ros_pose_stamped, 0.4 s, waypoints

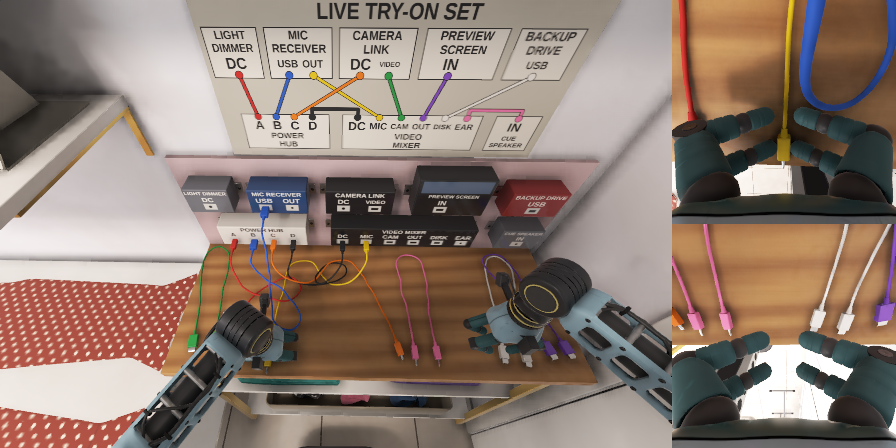R 335 -315 76, -1 0 -100, -1 -100 0, 24, tips 19 -20 109, 19 21 109, -19 20 109, -19 -21 109. L 348 146 -5, 16 1 -99, 1 -100 -1, 16, tips 19 16 109, 19 -16 109, -19 -15 107, -19 15 107. Base. Head 0 49. Camera 130 -1 671, 66 0 -75, 0 -100 0
right_pose: {position: {x: 0.3354, y: -0.3148, z: 0.0763}, orientation: {x: 1.000, y: -0.006, z: -0.007, w: 0.001}}
right_gripper: {position: 0.0244}
right_thumb: {thumb_x: 0.0186, thumb_y: -0.0200, thumb_z: 0.1090}
right_index: {index_x: 0.0186, index_y: 0.0205, index_z: 0.1091}
right_middle: {middle_x: -0.0186, middle_y: 0.0199, middle_z: 0.1089}
right_ring: {ring_x: -0.0186, ring_y: -0.0205, ring_z: 0.1090}
left_pose: {position: {x: 0.3476, y: 0.1464, z: -0.0054}, orientation: {x: -0.997, y: -0.005, z: -0.081, w: 0.004}}
left_gripper: {position: 0.0162}
left_thumb: {thumb_x: 0.0186, thumb_y: 0.0162, thumb_z: 0.1093}
left_index: {index_x: 0.0186, index_y: -0.0162, index_z: 0.1089}
left_middle: {middle_x: -0.0186, middle_y: -0.0146, middle_z: 0.1072}
left_ring: {ring_x: -0.0186, ring_y: 0.0145, ring_z: 0.1070}
base: {forward: 0.0000, left: 0.0000, turn_left: 0.000}
head: {pan: 0.001, tilt: 0.848}

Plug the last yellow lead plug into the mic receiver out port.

right_gripper: {position: 0.0247}
right_thumb: {thumb_x: 0.0186, thumb_y: -0.0199, thumb_z: 0.1089}
right_index: {index_x: 0.0186, index_y: 0.0206, index_z: 0.1092}
right_middle: {middle_x: -0.0186, middle_y: 0.0197, middle_z: 0.1088}
right_ring: {ring_x: -0.0186, ring_y: -0.0207, ring_z: 0.1091}
left_pose: {position: {x: 0.3459, y: 0.1459, z: -0.0083}, orientation: {x: -1.000, y: -0.006, z: 0.010, w: 0.001}}
left_thumb: {thumb_x: 0.0186, thumb_y: 0.0156, thumb_z: 0.1092}
left_index: {index_x: 0.0186, index_y: -0.0164, index_z: 0.1088}
left_middle: {middle_x: -0.0186, middle_y: -0.0156, middle_z: 0.1092}
left_ring: {ring_x: -0.0186, ring_y: 0.0165, ring_z: 0.1090}
